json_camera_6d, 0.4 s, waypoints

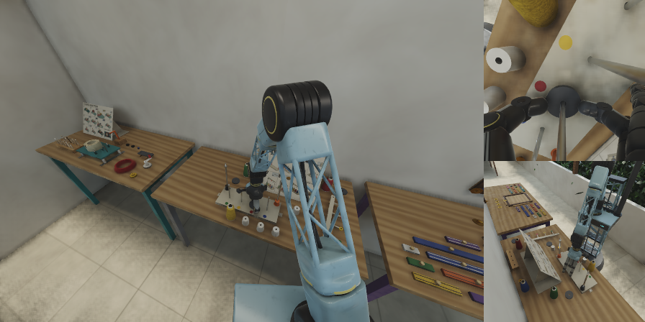R 72 256 963, 0 77 64, -12 -63 76, 44, tips 0 -37 159, 30 110 168, 0 31 160, -30 110 168. Base. Camera 827, 0 -77 -64
{"arm": {"position": [0.072, 0.256, 0.963], "rotation": [-0.992, 0.078, -0.096, -0.124, -0.632, 0.765], "gripper": 0.044, "thumb": [0.000, -0.037, 0.159], "index": [0.030, 0.110, 0.168], "middle": [0.000, 0.031, 0.160], "ring": [-0.030, 0.110, 0.168]}, "base": [0.000, 0.000, 0.000]}

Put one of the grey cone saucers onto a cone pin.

{"arm": {"position": [0.072, 0.256, 0.963], "rotation": [-0.992, 0.078, -0.097, -0.124, -0.632, 0.765], "gripper": 0.045, "thumb": [0.000, -0.037, 0.160], "index": [0.030, 0.111, 0.168], "middle": [0.000, 0.032, 0.160], "ring": [-0.030, 0.110, 0.167]}, "base": [0.000, 0.000, 0.000]}
